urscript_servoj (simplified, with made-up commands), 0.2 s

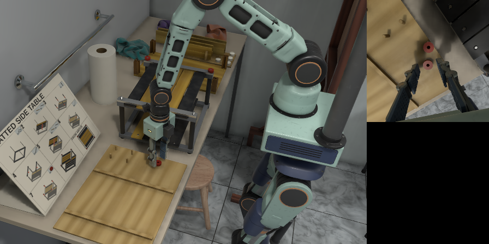R joints -12 52 3 115 -10 14 46, 434 101 43, 0 0 -100, -40 -92 0, 42. Torso joints 444. Camera 135 1094 1049, 17 -76 -63, -96 -27 7
servoj([-0.2032, 0.8993, 0.0483, 2.0112, -0.1726, 0.2361, 0.8096])
rq_move(177)
set_torso([0.444])

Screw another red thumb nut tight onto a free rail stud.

servoj([-0.2077, 0.9257, 0.0432, 2.0015, -0.1722, 0.2175, 0.8105])
